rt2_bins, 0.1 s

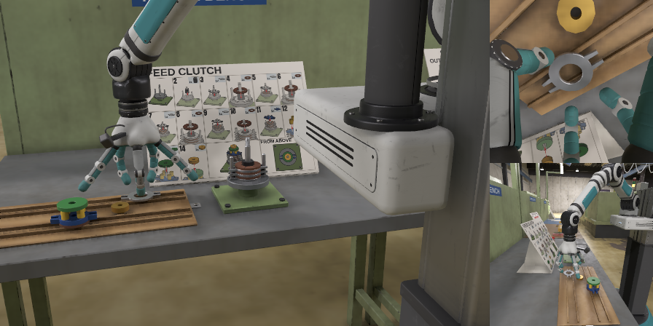R 533 441 47, 0 0 -100, 100 3 0, 69, tips 0 -42 147, 113 -37 129, 25 35 147, -25 35 147, -112 -37 129. Base. Camera -495 430 406, 93 -20 -30, -22 -98 -1

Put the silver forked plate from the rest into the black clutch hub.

0 128 128 122 128 128 127 143 128 128 128 128 128 128 128 128 128 128 128 128 128 128 128 128 128 128
